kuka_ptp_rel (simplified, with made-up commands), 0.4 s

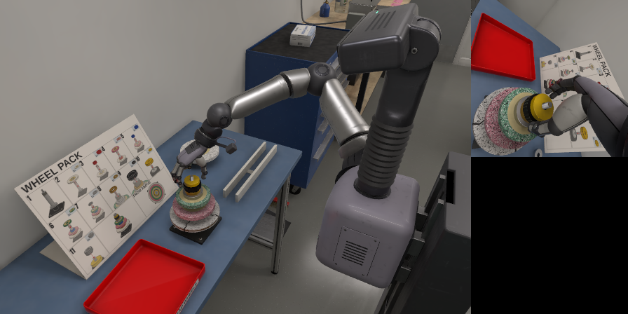R joints 129 39 52 104 -61 -37 -2, 511 -32 186, -1 0 -100, 62 79 0, 56, tips 12 4 104, 20 73 105, 6 74 106, -8 34 56. Torso joints 725. Base. Camera 49 566 806, 38 -71 -59, -88 -47 0

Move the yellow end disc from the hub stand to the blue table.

PTP_REL {A1 0.00, A2 -0.02, A3 0.02, A4 -0.06, A5 0.08, A6 -0.03, A7 -0.06}
GRIP(40.1)
SET_thumb({thumb_x -0.1, thumb_y 11.2, thumb_z 0.1})
SET_index({index_x 0.0, index_y -9.7, index_z 0.0})
SET_middle({middle_x 0.0, middle_y -10.2, middle_z 0.0})
